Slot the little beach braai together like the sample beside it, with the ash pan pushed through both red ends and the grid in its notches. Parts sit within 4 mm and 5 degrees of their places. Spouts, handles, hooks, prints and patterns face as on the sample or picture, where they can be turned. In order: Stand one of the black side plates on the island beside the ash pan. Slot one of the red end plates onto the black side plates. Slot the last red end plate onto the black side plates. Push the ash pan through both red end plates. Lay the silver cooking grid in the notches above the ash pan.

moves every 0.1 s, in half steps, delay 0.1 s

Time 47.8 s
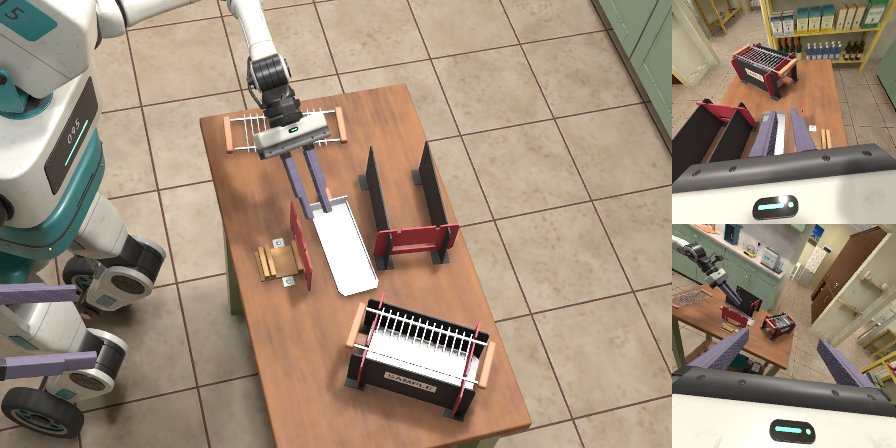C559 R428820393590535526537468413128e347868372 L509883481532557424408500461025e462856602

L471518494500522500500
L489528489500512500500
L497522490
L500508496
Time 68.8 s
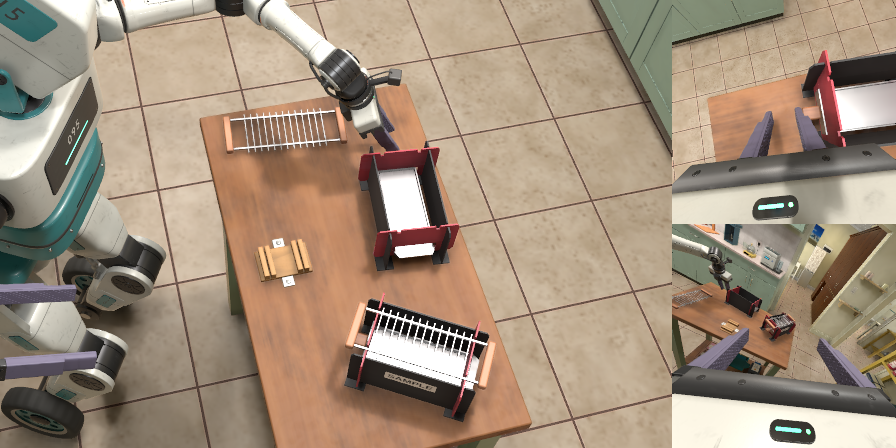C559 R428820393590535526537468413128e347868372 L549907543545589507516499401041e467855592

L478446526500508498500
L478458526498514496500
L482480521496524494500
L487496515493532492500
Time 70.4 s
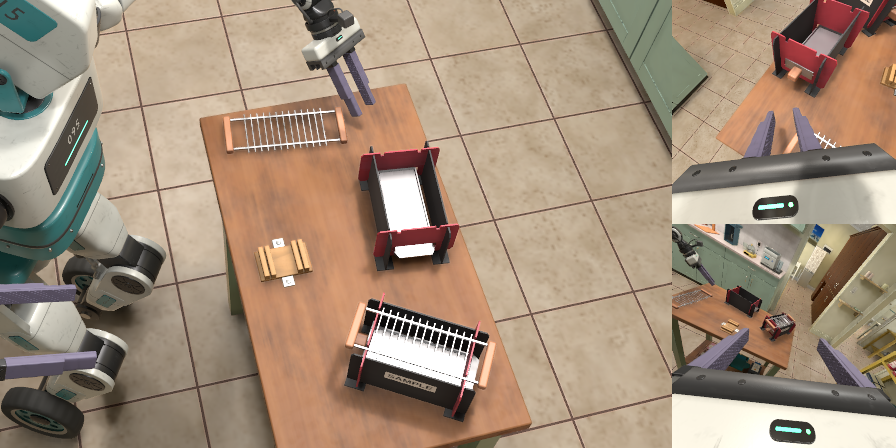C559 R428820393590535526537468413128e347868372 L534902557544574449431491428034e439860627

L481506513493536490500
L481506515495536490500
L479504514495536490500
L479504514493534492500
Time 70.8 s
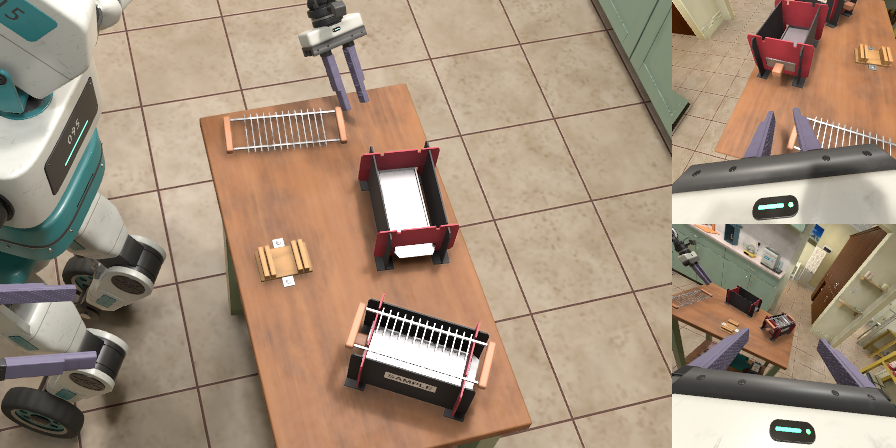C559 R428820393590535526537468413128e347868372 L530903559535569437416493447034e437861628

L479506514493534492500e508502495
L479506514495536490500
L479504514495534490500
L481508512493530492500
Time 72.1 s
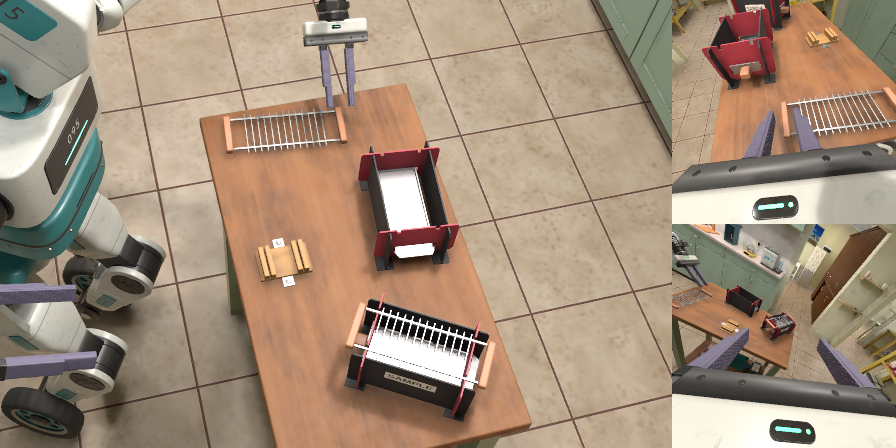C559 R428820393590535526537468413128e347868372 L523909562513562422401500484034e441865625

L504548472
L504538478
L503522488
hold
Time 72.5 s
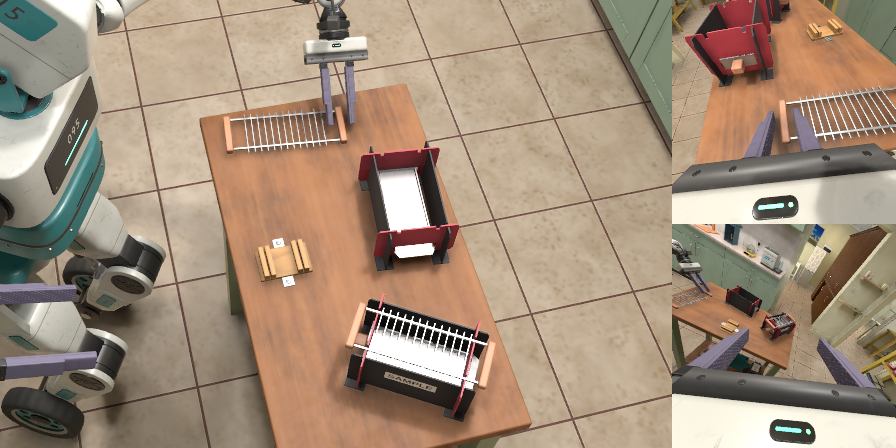C559 R428820393590535526537468413128e347868372 L524918556512562422401500484034e443868623

hold
L500498500500500500466
hold
L500500500
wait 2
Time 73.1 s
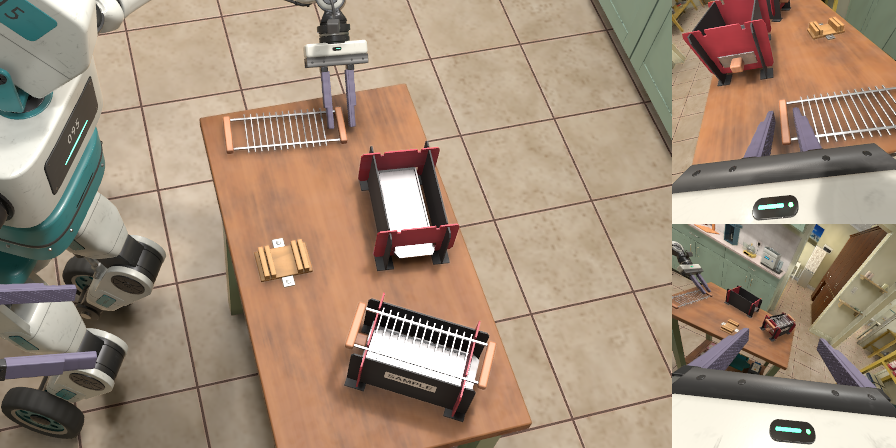C559 R428820393590535526537468413128e347868372 L524918556513562422401500484026e443869623

hold
hold
hold
L500472500500498500500
L504444498500494500500
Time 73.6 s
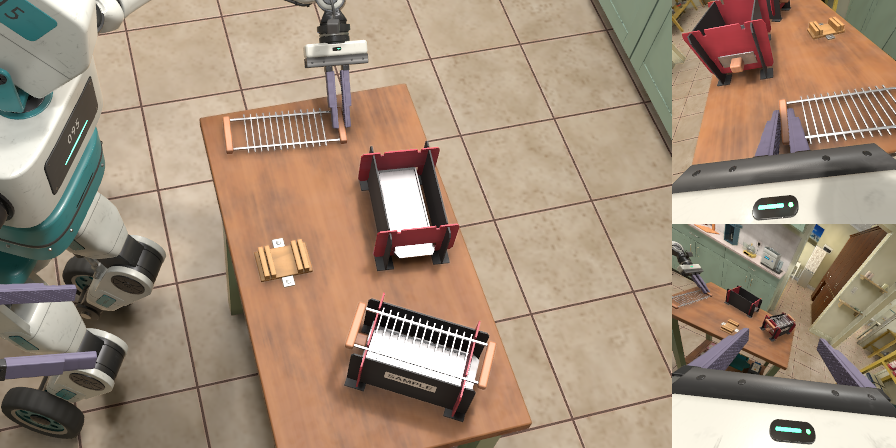C559 R428820393590535526537468413128e347868372 L524918556513562423401500484014e442868623

L511430489500484500500
L521434480500472500500
L526436478498466500500
L526438478498464500500
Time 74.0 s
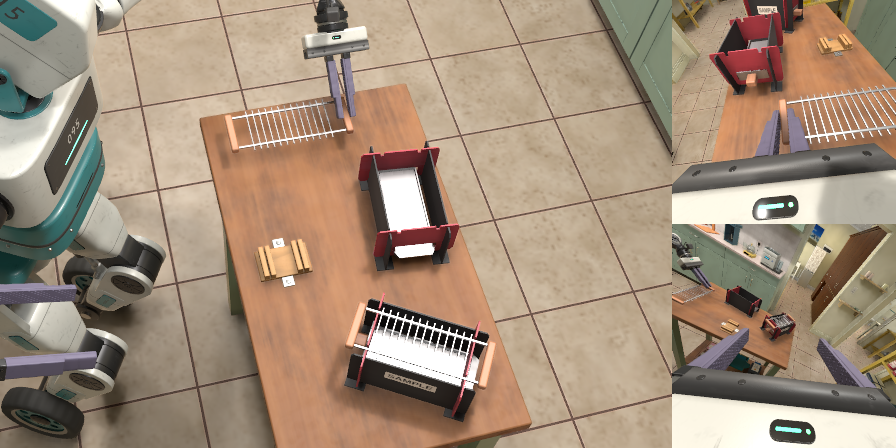C559 R428820393590535526537468413128e347868372 L528903553525562426405500468014e439863627

L527444480500464502500
L525450480500464502500
L525460480498464500500
L525468480498464500500
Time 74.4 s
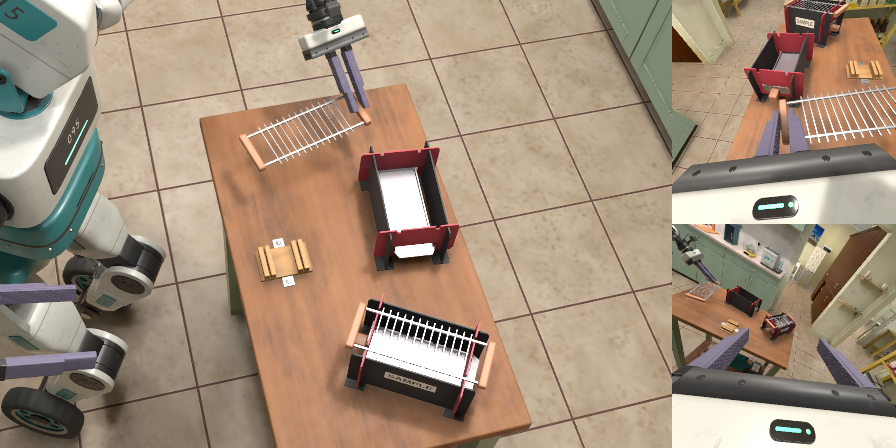C559 R428820393590535526537468413128e347868372 L533891549544562436417500444014e438859627

L525476480498464502500
L525484480498462502500e519484488
L525490482500462500500e521490484
L523492482500464500500e528496478
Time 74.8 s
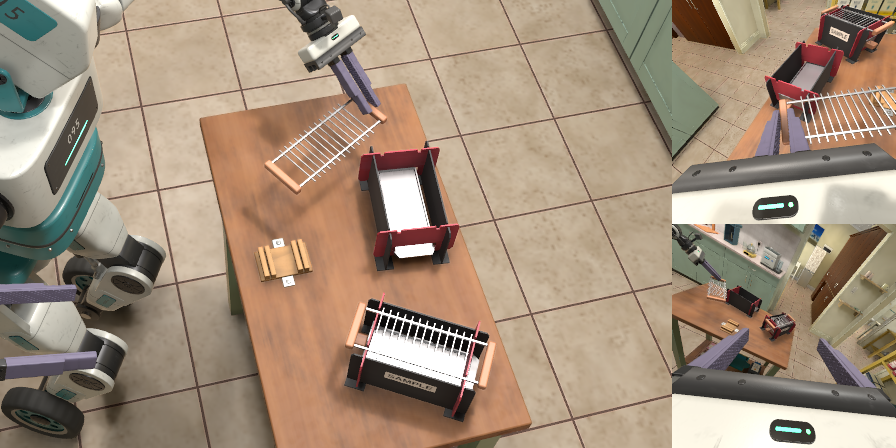C559 R428820393590535526537468413128e347868372 L539887544560562450436500423014e442857625

L523494482498464502500e534494473
Re500502500 L523492484498462500500e538496467
L523492484500462500500
L523494484498462500500
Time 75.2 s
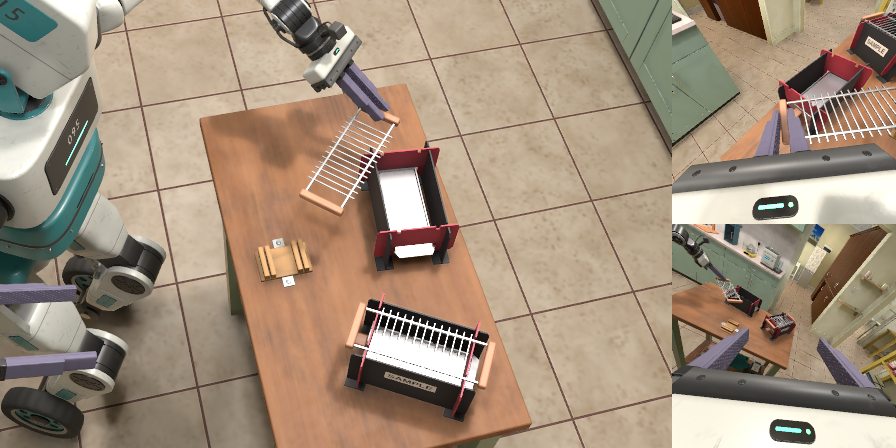C559 R428820393590535526537468413128e347868372 L543886541571562467457500410014e448856620

L521492484498464500500
L519492485500464500500
L519494483500462500500
L519494483498464500500
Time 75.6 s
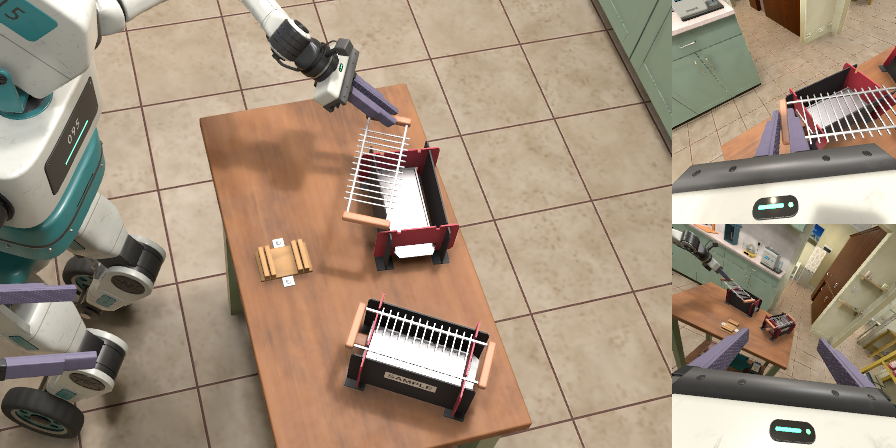C559 R428820393590535526537468413128e347868372 L549884537578562491488500401014e460856605

L519494485498466500500
L515496487500468500500
L509508489500478500500
L505516492500488498500
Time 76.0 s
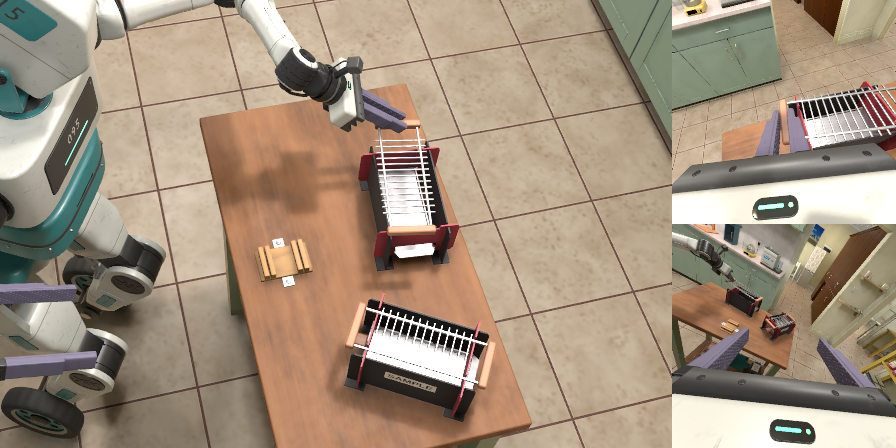C559 R428820393590535526537468413128e347868372 L552883533577562510513500401014e467855592

L504514498
L500506500
hold
hold
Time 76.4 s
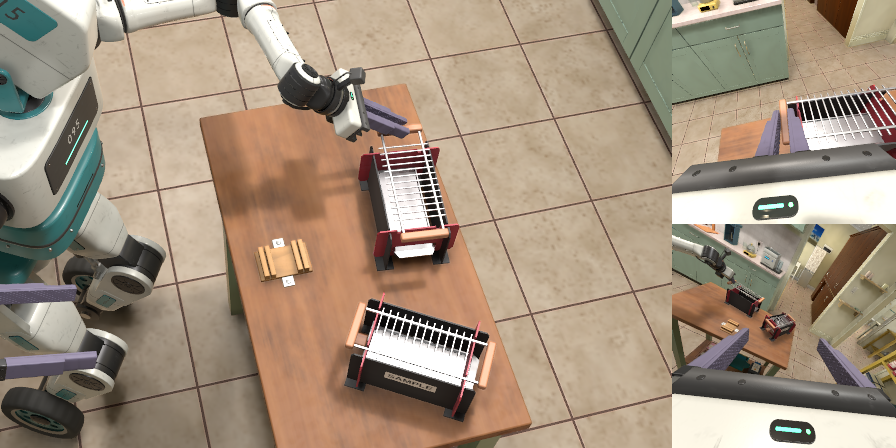C559 R428820393590535526537468413128e347868372 L553886533578562513517500401014e467856591

L500514500498500500500
L502528500
L502530500
L500524500
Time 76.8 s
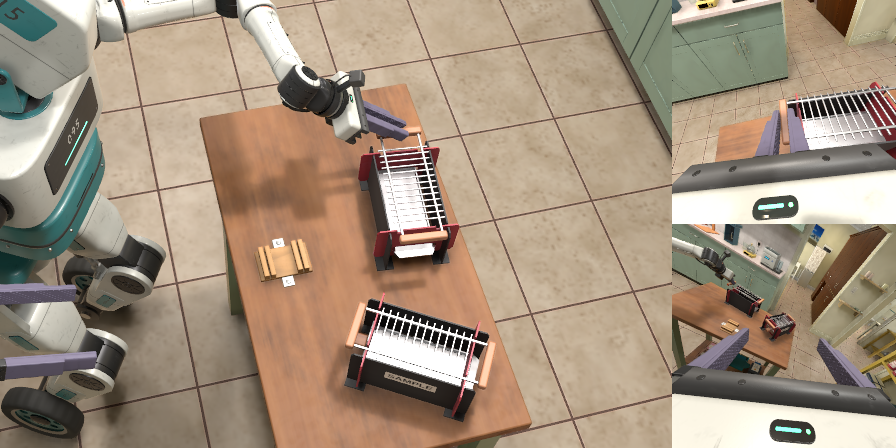C559 R428820393590535526537468413128e347868372 L553889533577562513517500401014e467858591

L498520500
L500518500
hold
L500504500
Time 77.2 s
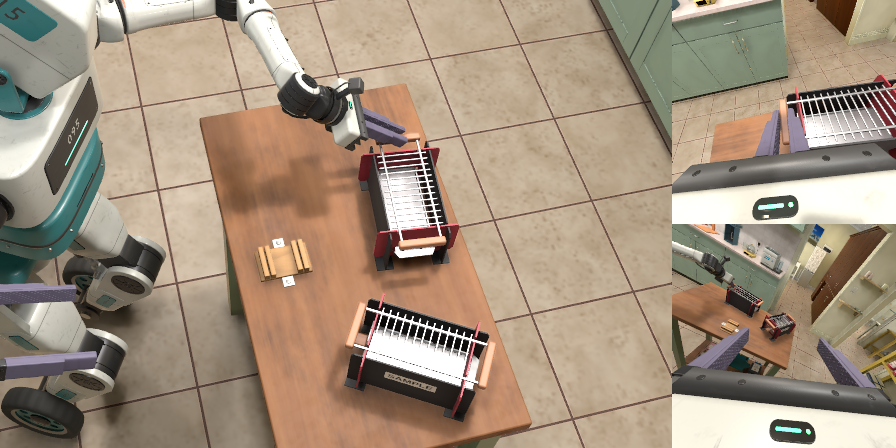C559 R428820393590535526537468413128e347868372 L553894533578562513517500401014e467860591

hold
hold
L500502500500502500514
hold
hold
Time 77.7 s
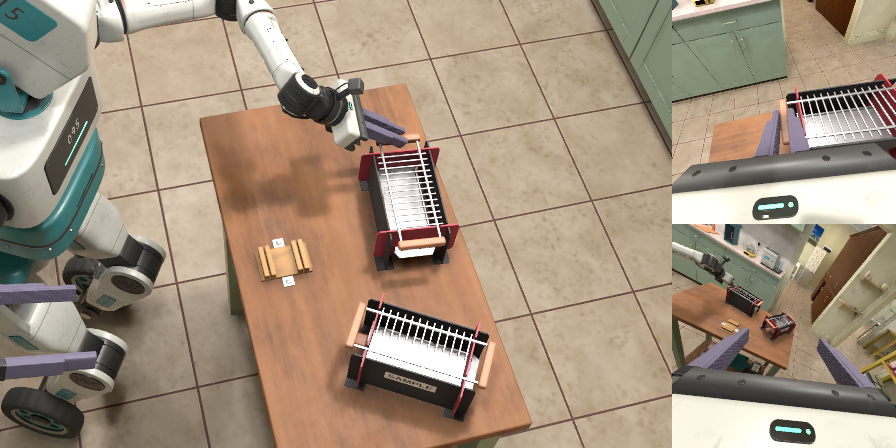C559 R428820393590535526537468413128e347868372 L553894533578562512516499401017e467860592

hold
hold
hold
L494486498
L484462497e500478502
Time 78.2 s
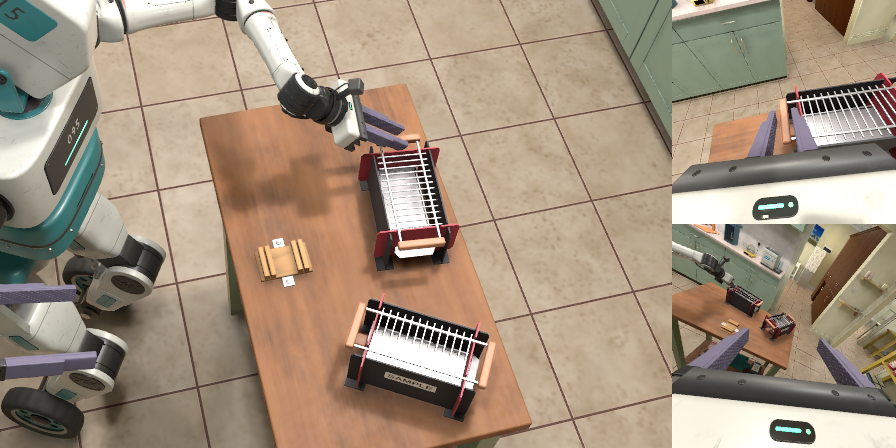C559 R428820393590535526537468413128e347868372 L553893533578562512516499401028e467859592

L474444496e500468504
L469436494
L463436495
L457430493
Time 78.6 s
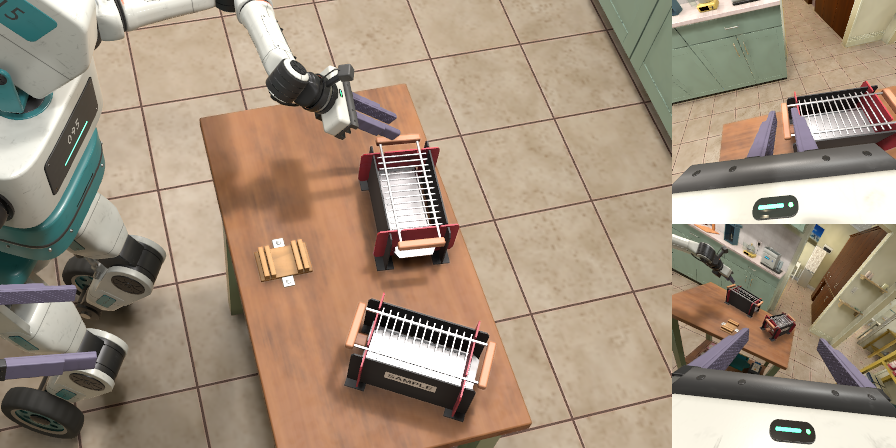C559 R428820393590535526537468413128e347868372 L546880532578562512516499401028e467853593

L457438493
L467454494
L482474497
L494488498
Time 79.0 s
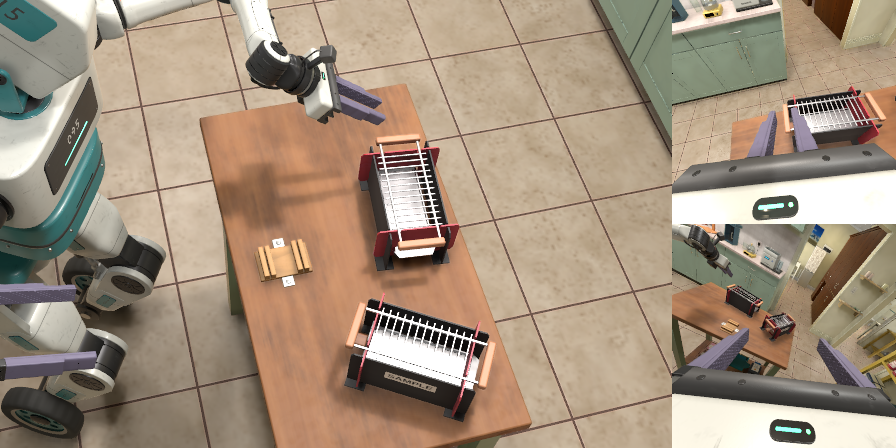C559 R428820393590535526537468413128e347868372 L539869531578562512516499401028e466848592

hold
L500500500
hold
hold
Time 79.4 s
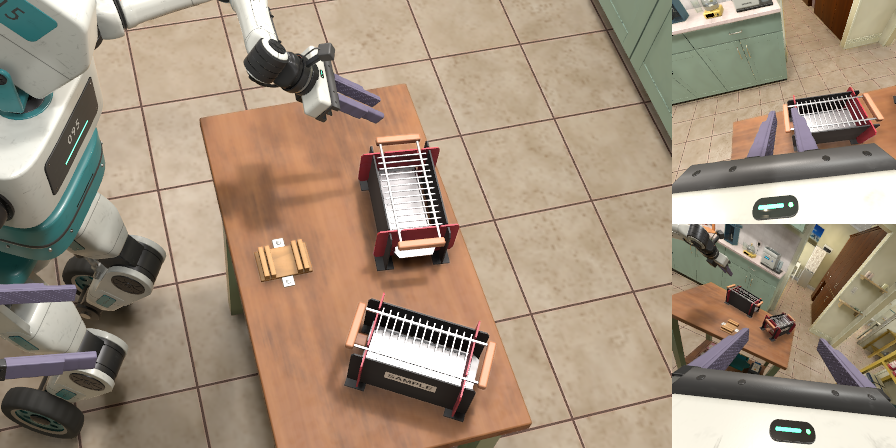C559 R428820393590535526537468413128e347868372 L538869531578562512516499401028e466848592

hold
hold
hold
hold
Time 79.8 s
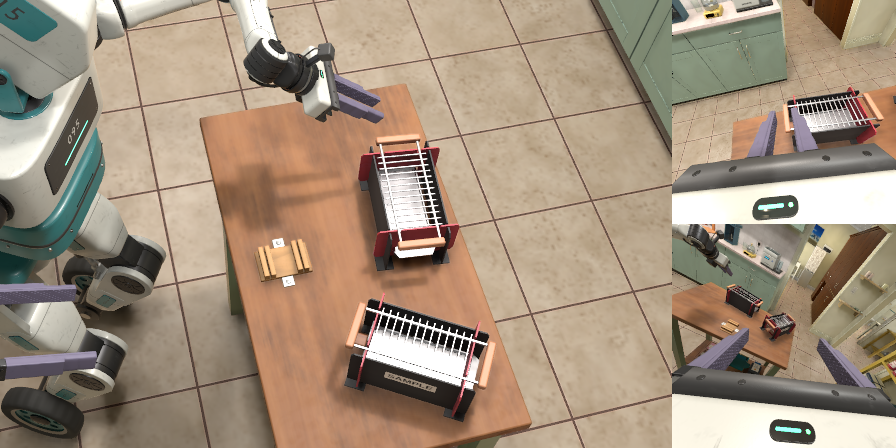C559 R428820393590535526537468413128e347868372 L538869531578562512516499401028e466848592

hold
hold
hold
hold
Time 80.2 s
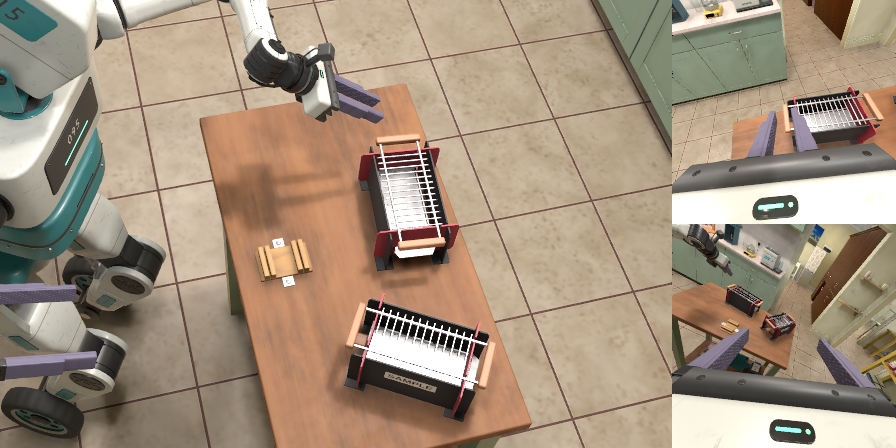C559 R428820393590535526537468413128e347868372 L538869531578562512516499401028e466848592

done
